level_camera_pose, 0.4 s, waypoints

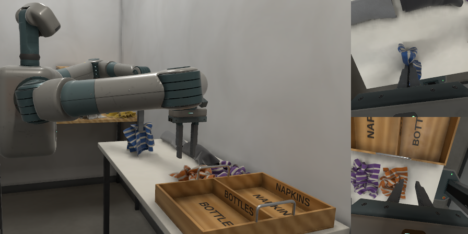R 49 317 1163, 0 100 0, -92 0 -40, 41. L -157 312 1583, 0 100 0, 35 0 -94, 3. Base. Camera 445, 1 16 99, 100 -4 0
R512579541500600500408500460041 L461578646500600500535500406003 B500500500

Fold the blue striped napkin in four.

L455578659500600501537500407006
